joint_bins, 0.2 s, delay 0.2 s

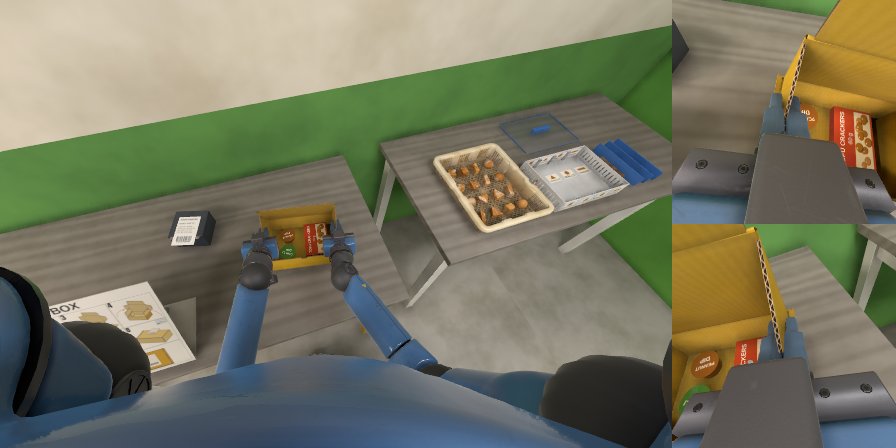R joints -38 0 84 -60 -29 68, 562 35 913, 93 17 -33, 18 -98 -2, 6. L joints -1 -18 112 -21 -37 25, 506 256 932, 84 20 -51, 24 -97 2, 6. Torso joints 756. Base. Camera 98 4 1668, 53 3 -85, 6 -100 0

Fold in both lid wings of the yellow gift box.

127 129 114 76 126 180 1 126 124 118 82 147 173 47 128 128 128 128
